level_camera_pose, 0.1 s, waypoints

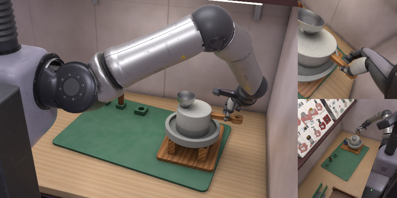R 257 595 894, -21 97 7, 24 -1 97, 11, tips 14 28 105, 20 52 105, 6 51 105, -9 37 47. Base. Camera 764, 1 52 86, 100 -2 0
R564649474479597507524499597011t500500500i500500500m500500500r500500500 B500500500

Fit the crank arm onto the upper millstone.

R561649474478597507525499597000t501519492i499492497m499490496
